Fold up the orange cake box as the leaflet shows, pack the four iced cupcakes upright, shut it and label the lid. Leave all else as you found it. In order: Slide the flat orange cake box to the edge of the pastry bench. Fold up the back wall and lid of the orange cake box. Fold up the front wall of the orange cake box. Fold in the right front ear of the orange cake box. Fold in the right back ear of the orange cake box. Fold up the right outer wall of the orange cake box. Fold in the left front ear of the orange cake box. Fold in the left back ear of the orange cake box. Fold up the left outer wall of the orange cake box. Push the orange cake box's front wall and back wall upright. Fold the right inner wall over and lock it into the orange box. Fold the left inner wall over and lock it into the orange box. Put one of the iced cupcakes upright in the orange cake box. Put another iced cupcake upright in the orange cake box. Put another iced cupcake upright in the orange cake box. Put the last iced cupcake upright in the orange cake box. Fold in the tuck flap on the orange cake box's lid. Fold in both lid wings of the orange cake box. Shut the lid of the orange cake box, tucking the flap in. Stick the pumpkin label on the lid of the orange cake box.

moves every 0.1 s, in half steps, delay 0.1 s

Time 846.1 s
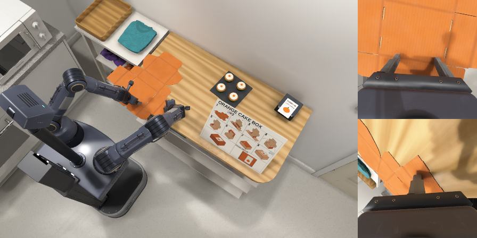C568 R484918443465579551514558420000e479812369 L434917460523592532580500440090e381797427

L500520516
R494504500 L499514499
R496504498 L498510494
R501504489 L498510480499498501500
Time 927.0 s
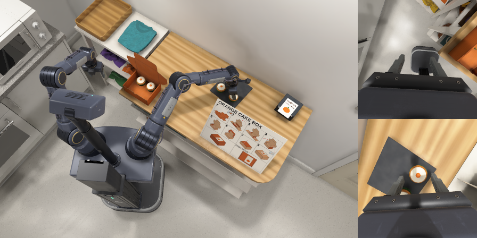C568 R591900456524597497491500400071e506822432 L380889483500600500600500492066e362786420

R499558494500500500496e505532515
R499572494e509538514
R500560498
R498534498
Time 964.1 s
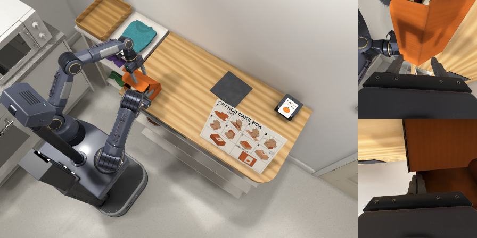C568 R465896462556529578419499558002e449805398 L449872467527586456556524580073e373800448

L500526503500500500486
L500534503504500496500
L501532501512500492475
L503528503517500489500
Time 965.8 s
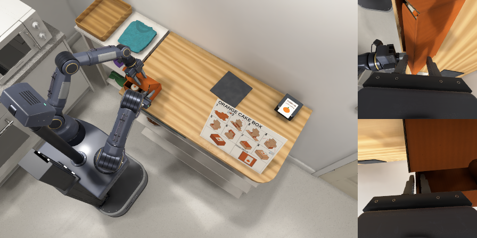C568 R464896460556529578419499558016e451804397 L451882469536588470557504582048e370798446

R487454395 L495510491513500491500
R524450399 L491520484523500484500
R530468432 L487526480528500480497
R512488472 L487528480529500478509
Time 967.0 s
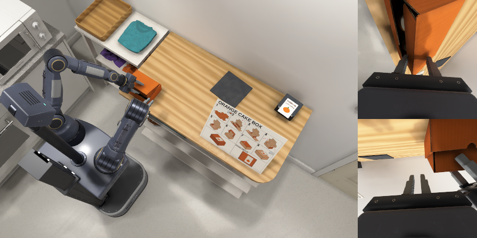C568 R464887440556529578419499558016e457797382 L447895463562578507551453572048e358792446

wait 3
L499500501
hold
hold
R506488489496486484507 L496502496494502497516
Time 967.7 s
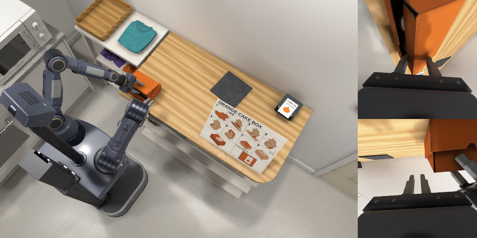C568 R464887440556529578419499558016e457797382 L447895464562578507551453572048e358792446

R512478478494472467500 L495504491490506495500
R514474471493464457500 L492504488486508494500
R514476471493464457500 L491504487485508495500
R515474469492464459500 L489506491481504504500
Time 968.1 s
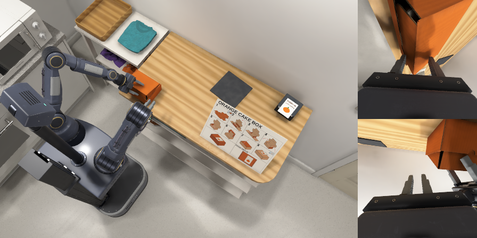C568 R467882435543520588411525539023e461795375 L445896462565576497553458574064e353796454

R514474471492464459500 L486510491477502513500
R513474469493464457500 L485514492474500519500
R514474471493462457500 L482516495472500520500
R514474471493462457500 L483518499472500520500
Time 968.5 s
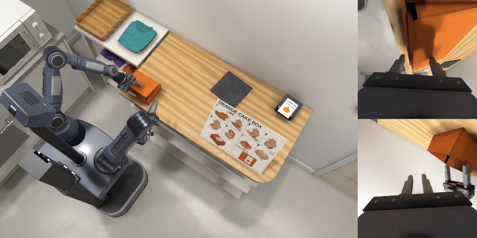C568 R470877429525515596416552514023e462791362 L443899461556581483557477579064e356797454

R512474472493462457500e485478446 L484518501474500519500
R511474474492464459500e478480455 L492516500484500512500
R511474474492464459500 L494512500
R511474471492462459500 L499506499499500501500
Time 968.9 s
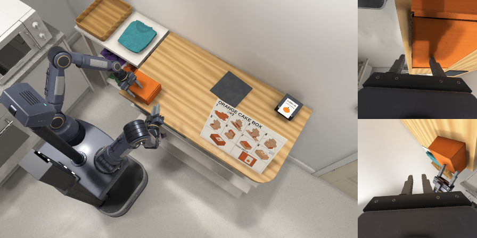C568 R474872423504516599435575491023e458787351 L441902461549583472558492581064e359799456

R513476469493462457500 L494500500
R514474471492462456500 L480474502504510502500
R511476474493466460500 L464448506511524503500
R505482482495478474500 L449446509520546506500
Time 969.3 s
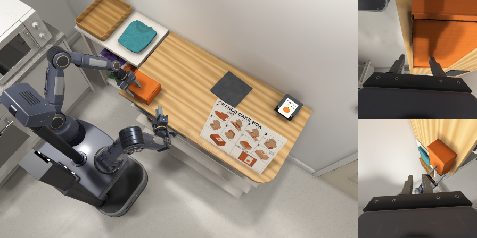C568 R477867417485523596464589473023e453784344 L438897462546584471564491576064e357796453

L436468510527562508503
R497500500499498499500 L429486511529568508500
R497500500 L426492514529568508500
L423492514528570510500
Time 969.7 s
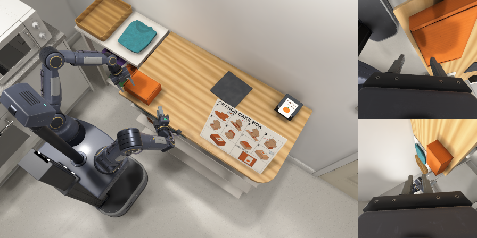C568 R477867416482525595470591470023e453784343 L424892464528592472591483537067e352792450

L420490514528570510500
L423490514529570508500
L422490515531570510500
L425492513531568510500
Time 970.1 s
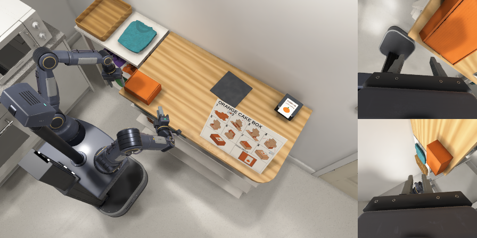C568 R477867416482525595470591471023e453784343 L408891467510598483598487486067e346789447

L425490513528568510500
L433492510524560508500
L449494509520546506500
L470496506511526503500
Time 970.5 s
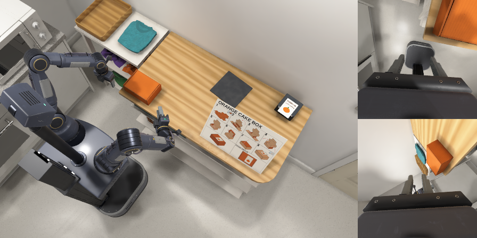C568 R477866416482525595470591471023e453784343 L395889470501600498584498445067e338785442

L487498501504510502500
hold
hold
L499498499
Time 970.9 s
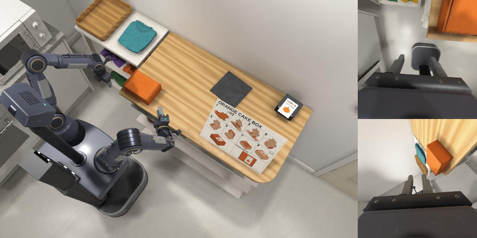C568 R477867416482525595470591471023e453784343 L394889470500600500581500442067e337785441

B500497500
B501492500
B502485500
B503479500
B503473500
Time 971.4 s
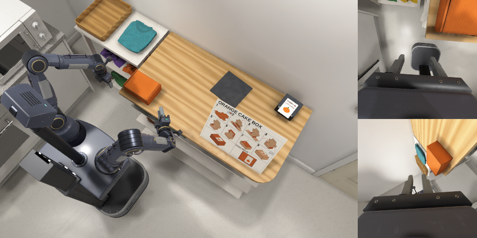C568 R480866415482525595470591470023e458784341 L397889469500600500581500442067e342785438

B503468499
B504462499
B505458500
B506453500
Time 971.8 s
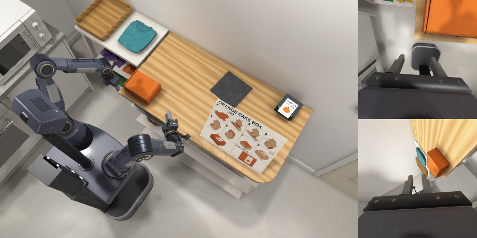C568 R493866407482525595470591471023e471784333 L409889461500600500581500442067e355785431

B506448499
R499498499 B507442499
B507439500
B508434500
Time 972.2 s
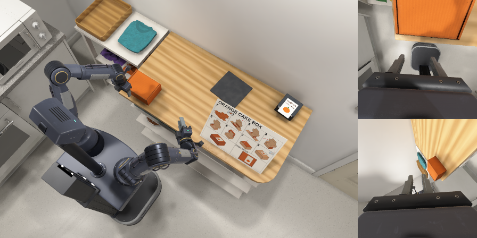C568 R512866397482525595470591471023e491784322 L429889451500600500581500442067e376785420

B508432499
B509428499
B509426499
B509424499
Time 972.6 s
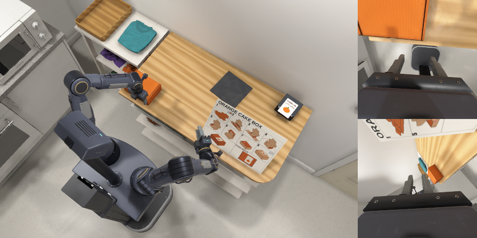C568 R537866383482525595470591471023e516784308 L454889437500600500581500441067e401785406

B508424499
B509424500
B509422500
B509421499
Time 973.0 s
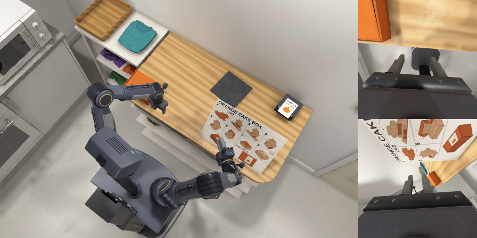C568 R565866367482525595470591471023e544784292 L482889421500600500581500441067e429785390

B509424499
B509423499
B509424499
B509426499
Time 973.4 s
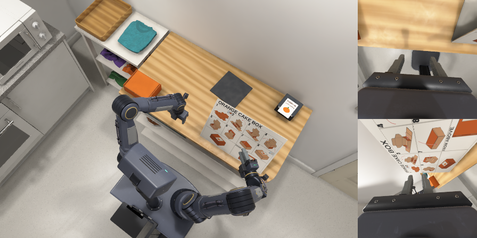C568 R593866351483525595469591471023e571784276 L510889406500600500581500441067e457785375

B509429499
B508433500
B507436500
B507439500
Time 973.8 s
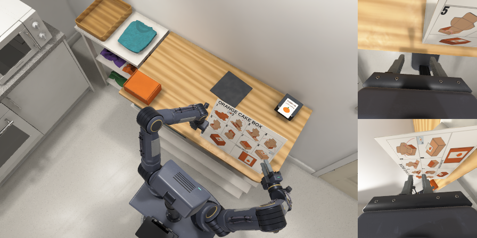C568 R618867337483525595469591471023e596784262 L536889391500600500581500441067e482785361

B507443499
B506448499
B505451499
B505458500
